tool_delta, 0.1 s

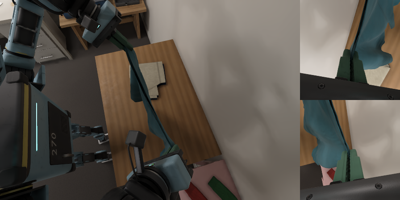R 60 369 2, 44 79 43, 76 -58 29, 3. L -69 363 314, 65 75 -15, -75 60 -29, 3. Base. Camera 1763, 0 94 35, 100 0 0

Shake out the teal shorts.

R500500500500500500502 L500500499500500500497
